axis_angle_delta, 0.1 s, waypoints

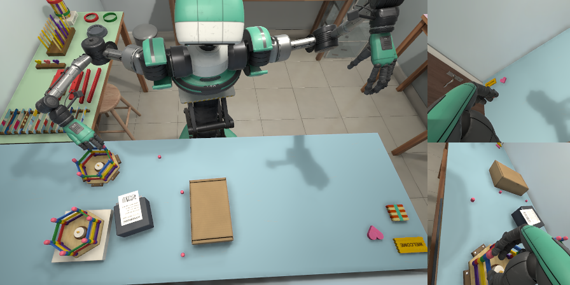R 260 -515 115, 2 0 -100, 71 70 1, 23, tips 15 27 125, 24 65 125, 7 66 126, -10 40 66, -21 39 59. L 359 459 399, 1 0 -100, -100 0 -1, 96, tips 15 12 123, 21 -106 124, 4 -106 125, -13 -107 122, -28 -104 102. Base. Camera 780 -130 912, -47 11 -88, 20 98 1

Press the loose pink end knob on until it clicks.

right position: -0.1 -0.1 -0.1; rotation: -0.42 0.91 -0.02 0.4; gripper: 2.5; thumb: 0.0 0.0 0.0; index: 0.1 0.4 0.2; middle: 0.0 0.0 0.0; ring: 0.0 0.0 0.0; little: 0.0 0.0 0.0
left position: 0.0 -0.1 0.1; rotation: 0.28 0.94 0.16 0.7
base: 0.0 0.0 0.1
